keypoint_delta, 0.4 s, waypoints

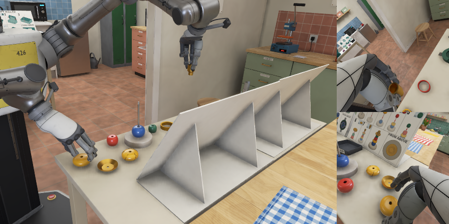R -240 428 657, 17 94 29, 86 0 -51, 74, tips 11 5 134, 25 96 136, 7 95 135, -11 43 71. L 98 224 952, 1 100 0, 27 0 -96, 20, tips 15 -28 134, 26 -65 136, 7 -65 135, -11 -47 60. Base. Camera 473, 2 40 92, 100 -5 0

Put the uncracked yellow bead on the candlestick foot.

R500524497510500496491499507t501506500i500496500m500492500r500500500 L500500499495499515503499487t494486497i499508497m500505497r500501500 B500501501
